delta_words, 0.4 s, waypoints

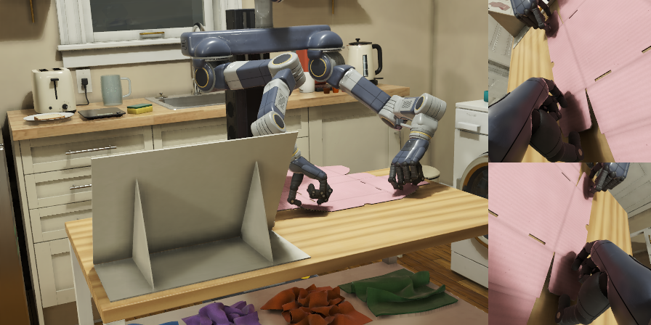R 148 481 1486, -4 99 -15, 98 7 20, 27, tips 16 16 109, 17 73 108, 6 44 74, -10 41 66, -22 39 60. L 433 480 1600, 13 99 -8, 84 -7 54, 26, tips 16 -17 108, 17 -73 108, 6 -44 74, -10 -40 66, -21 -39 59. Base. Camera 494, -1 23 97, 100 5 0

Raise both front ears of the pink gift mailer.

R right 20 up 40 away 10 tipaway 3 ccw 2 tipright 14 close 9t502509496i500499499m500500500r500500501l500500500 L left 20 up 40 near 10 tipnear 7 cw 2 tipleft 12 close 8t502492496i500500500m500500499r500500500l500500499 B500500500
